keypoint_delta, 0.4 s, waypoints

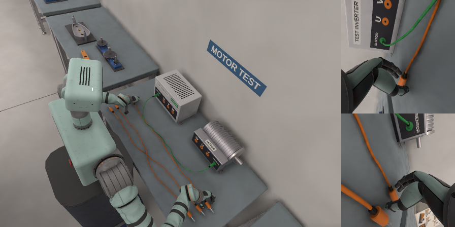R 347 1190 339, 34 86 -37, 83 -9 55, 40, tips 13 9 105, 17 63 106, 4 60 105. L -123 1191 1020, -19 86 47, -84 10 -53, 32, tips 13 -16 105, 18 -61 106, 3 -60 105. Base. Camera 1208, 10 78 62, 99 -12 0

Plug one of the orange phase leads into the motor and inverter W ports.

R499506499513499508488502491t500507500i500489500m500492500 L499506501512498508488501493t500494500i500510500m500508500 B500500500
